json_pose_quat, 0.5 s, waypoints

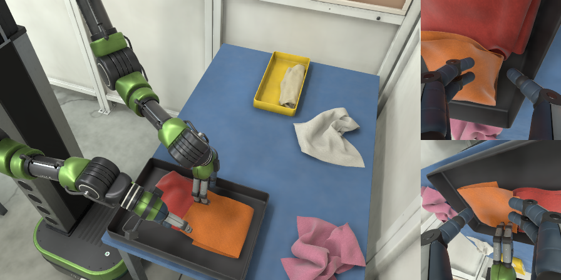R 563 -171 109, 46 24 -86, -88 23 -41, 50, tips 0 -34 145, 12 33 147, -12 33 147. L 583 -18 49, 14 -14 -98, 2 99 -13, 47, tips 0 32 145, 12 -32 147, -12 -31 147. Base. Camera 790 -508 892, -25 61 -75, 93 38 0
{"right": {"position": [0.563, -0.171, 0.109], "rotation": [0.260, -0.619, 0.739, -0.057], "gripper": 0.050, "thumb": [0.000, -0.034, 0.145], "index": [0.012, 0.033, 0.147], "middle": [-0.012, 0.033, 0.147]}, "left": {"position": [0.583, -0.018, 0.049], "rotation": [0.071, 0.004, 0.995, -0.068], "gripper": 0.047, "thumb": [0.000, 0.032, 0.145], "index": [0.012, -0.032, 0.147], "middle": [-0.012, -0.031, 0.147]}, "base": [0.000, 0.000, 0.000]}

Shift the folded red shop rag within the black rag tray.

{"right": {"middle": [-0.012, 0.034, 0.147]}, "left": {"position": [0.584, -0.019, 0.035], "rotation": [0.072, 0.004, 0.995, -0.068], "thumb": [0.000, 0.033, 0.145], "index": [0.012, -0.031, 0.147], "middle": [-0.012, -0.032, 0.147]}}
